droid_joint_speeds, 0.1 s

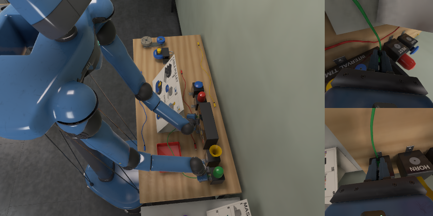R joints 0 11 71 3 -60 -7, 569 -207 57, 37 4 -93, -10 99 1, 10. L joints -27 22 41 -51 -76 43, 531 170 53, 29 69 -66, -8 71 70, 10. Torso joints 832. Base. Camera 334 -596 1379, 0 53 -85, 100 1 0

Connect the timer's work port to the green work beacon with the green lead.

[0.00, -0.02, 0.04, 0.00, -0.01, 0.00, 1.00, 0.00, -0.03, 0.07, 0.01, -0.02, -0.02, 1.00, 0.000, 0.000, 0.000, 0.00]
